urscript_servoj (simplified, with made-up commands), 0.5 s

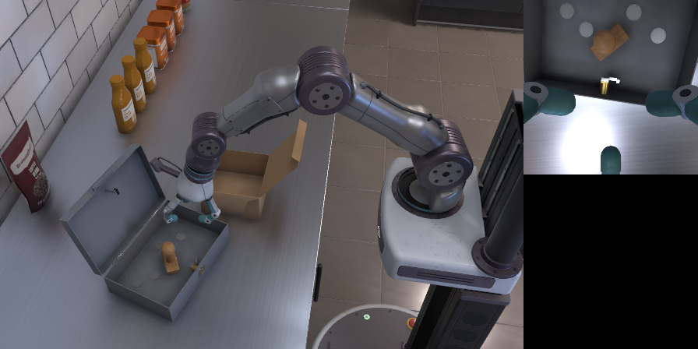R joints -12 46 83 35 142, 545 101 187, 27 5 -96, -62 -76 -22, 51, tips 0 -32 113, 28 16 112, -28 16 112. Torso joints 750. Camera 261 799 1084, 12 -68 -73, -99 -17 0
servoj([-0.2017, 0.8049, 1.4449, 0.6119, 2.4777])
rq_move(146)
set_thumb([0.000, -0.032, 0.113])
set_index([0.028, 0.016, 0.112])
set_middle([-0.028, 0.016, 0.112])
set_torso([0.750])

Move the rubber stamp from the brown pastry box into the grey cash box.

servoj([-0.2023, 0.7360, 1.4962, 0.6358, 2.4784])
rq_move(145)
set_thumb([0.000, -0.032, 0.112])
set_index([0.028, 0.017, 0.112])
set_middle([-0.029, 0.017, 0.113])
